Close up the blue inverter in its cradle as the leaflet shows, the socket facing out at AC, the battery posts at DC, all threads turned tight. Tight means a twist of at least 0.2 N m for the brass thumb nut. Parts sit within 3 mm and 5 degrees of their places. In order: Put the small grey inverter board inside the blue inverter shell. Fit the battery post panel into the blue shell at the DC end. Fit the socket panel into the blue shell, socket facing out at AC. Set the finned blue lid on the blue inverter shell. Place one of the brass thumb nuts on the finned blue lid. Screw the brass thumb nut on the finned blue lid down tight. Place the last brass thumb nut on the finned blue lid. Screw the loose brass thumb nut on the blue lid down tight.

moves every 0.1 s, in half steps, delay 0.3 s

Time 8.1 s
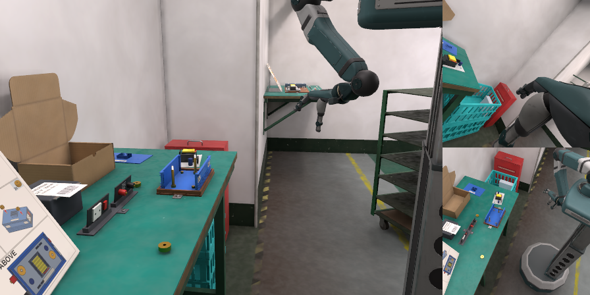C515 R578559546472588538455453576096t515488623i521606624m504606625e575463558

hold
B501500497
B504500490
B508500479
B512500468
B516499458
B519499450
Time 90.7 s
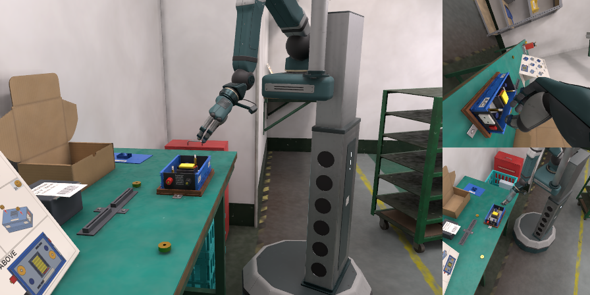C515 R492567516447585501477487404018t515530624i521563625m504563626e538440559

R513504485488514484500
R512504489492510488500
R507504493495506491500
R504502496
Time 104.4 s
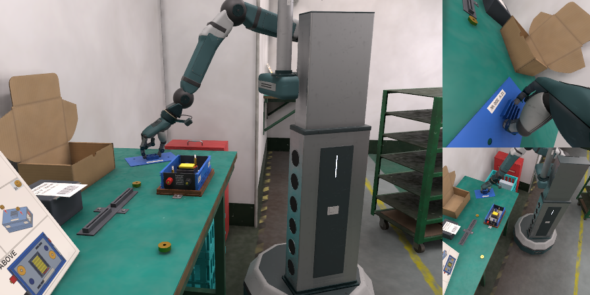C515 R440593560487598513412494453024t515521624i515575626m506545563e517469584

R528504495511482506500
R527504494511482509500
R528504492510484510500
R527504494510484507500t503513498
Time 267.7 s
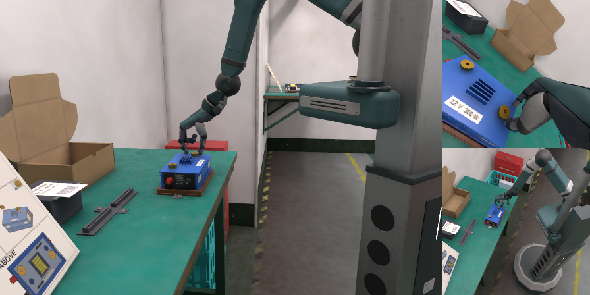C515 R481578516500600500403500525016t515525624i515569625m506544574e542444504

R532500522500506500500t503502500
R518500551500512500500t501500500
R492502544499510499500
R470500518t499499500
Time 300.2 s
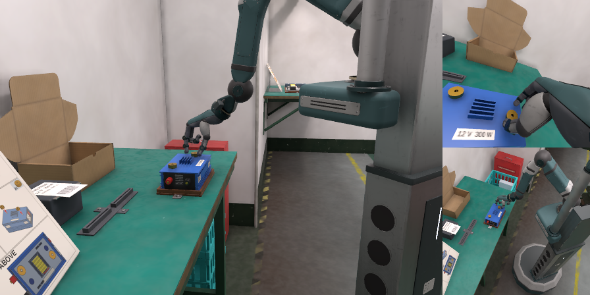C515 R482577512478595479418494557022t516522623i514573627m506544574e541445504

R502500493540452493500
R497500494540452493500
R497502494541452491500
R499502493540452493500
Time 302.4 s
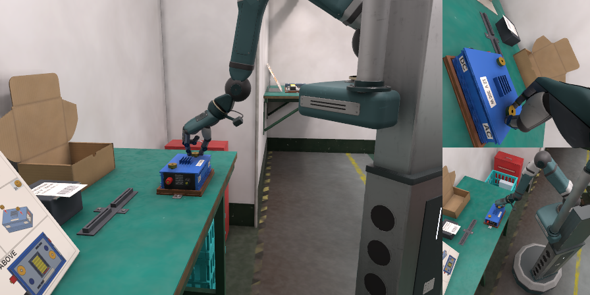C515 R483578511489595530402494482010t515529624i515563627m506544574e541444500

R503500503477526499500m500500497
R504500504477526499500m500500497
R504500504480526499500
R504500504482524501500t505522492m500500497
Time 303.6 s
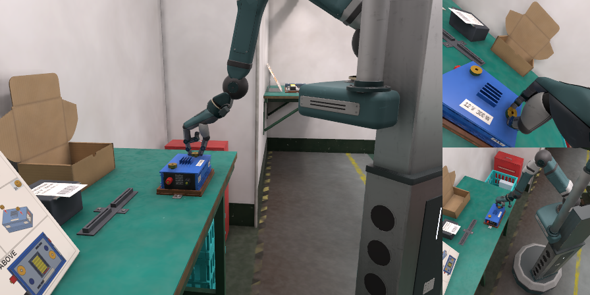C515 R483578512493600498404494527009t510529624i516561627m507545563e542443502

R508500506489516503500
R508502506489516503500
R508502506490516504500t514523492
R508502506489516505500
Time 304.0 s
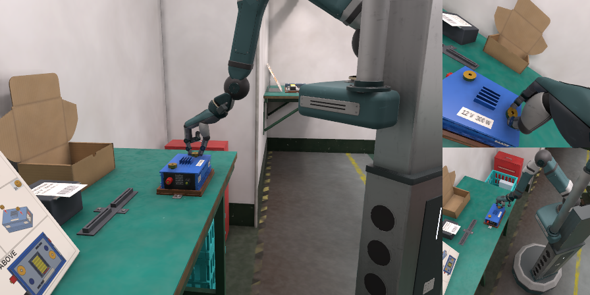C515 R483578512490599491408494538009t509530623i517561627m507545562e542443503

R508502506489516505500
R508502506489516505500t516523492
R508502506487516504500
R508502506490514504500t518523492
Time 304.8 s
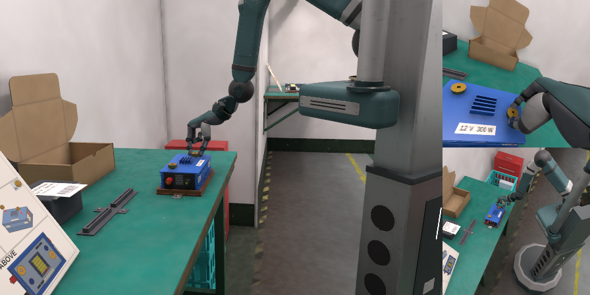C515 R483578512480596479417494556009t509530623i517561627m507545562e541445504

hold
R503500503
Rt513521494i503474490
Rt507508498i500489497
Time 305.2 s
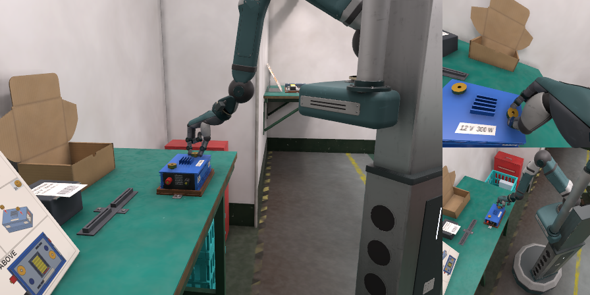C515 R483578511480596480417494555009t509529623i517561627m507545562e541445504

Rt500499500i500501500
Rt501497500i501502500
Rt502495500i501504499
Rt505489501i500512498m500499504
Rt505492501i499511497m500499506
Rt505498501i499506498
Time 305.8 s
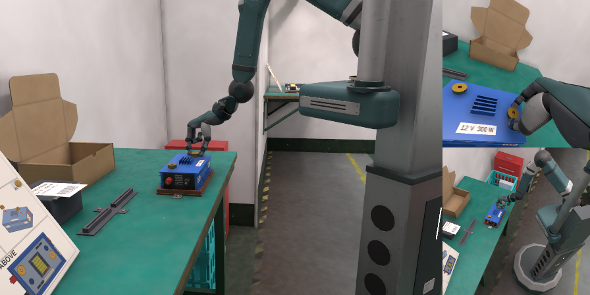C515 R483578511480596479417494555013t508527623i517564628m507545562e541445504

Rt503503500i499499499m500500506
Rt502504500m500500506
Ri499497501m500499505
hold
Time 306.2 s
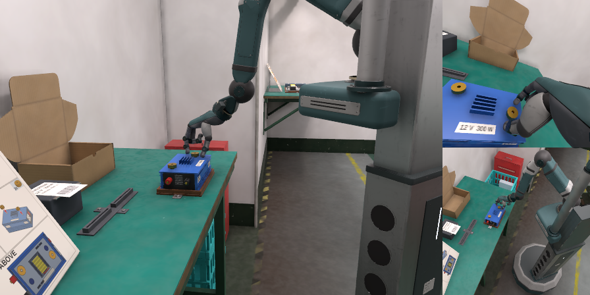C515 R483578511480596479417494555024t513520624i516574625m507544568e541445504

hold
R504488504499502499500t501496500i500504500
R506474506t500495500
R504458504
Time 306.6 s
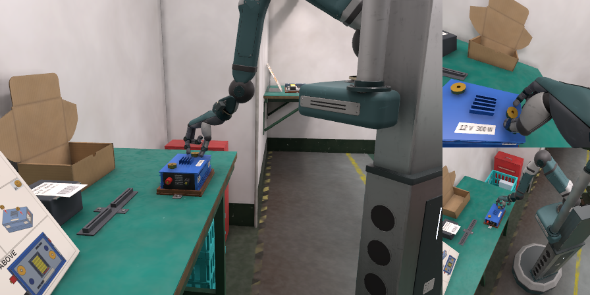C515 R483578512480596479417494556019t515523624i515571626m507543574e541445504

R506446500t500498500
R520434495
R538428491
R558434489500502500500
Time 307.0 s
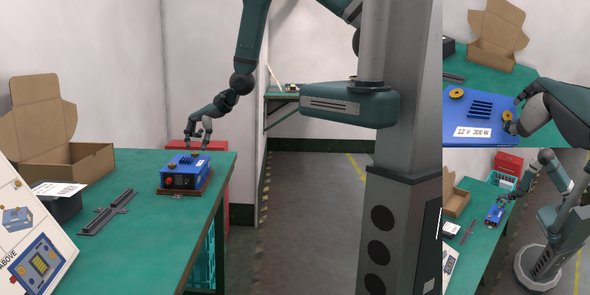C515 R484571512480596479418495556025t515519624i515575626m507543574e545440503

R567444486
R564454486
R556462486
R540472490
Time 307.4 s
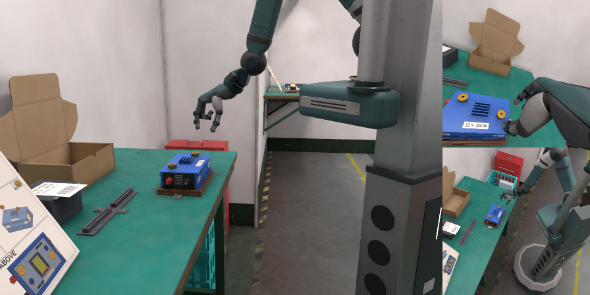C515 R494556510479596479418495557026t515519624i515575626m507543574e559428500

R520486495
hold
R500500500
hold
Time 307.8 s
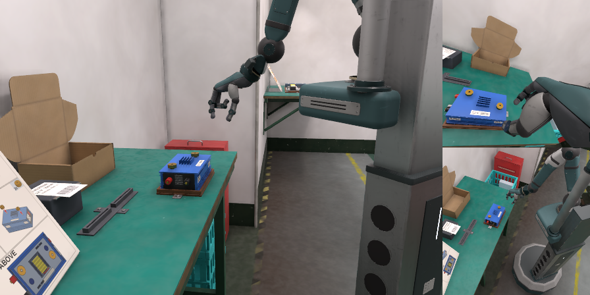C515 R504549508479596480418494557026t515519624i515575626m507543574e573420497

hold
hold
hold
hold
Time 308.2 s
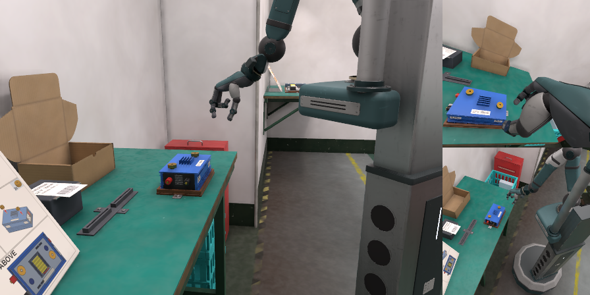C515 R505549508480596480418495557026t515519624i515575626m507543574e574420496

hold
hold
hold
hold
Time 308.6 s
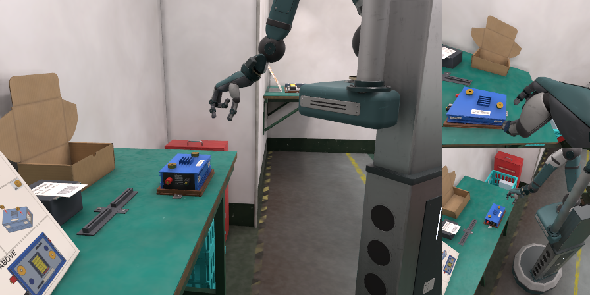C515 R505549508480596480418495557026t515519624i515575626m507543574e574420496

hold
hold
hold
hold
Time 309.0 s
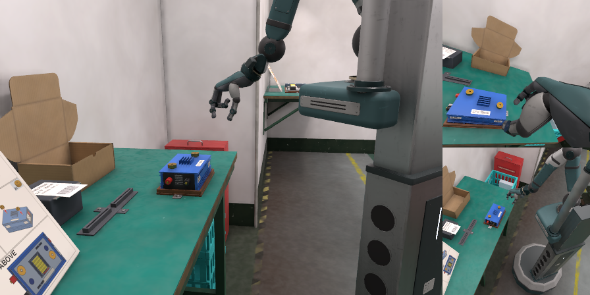C515 R505549508480596480418495557026t515519624i515575626m507543574e574420496

done
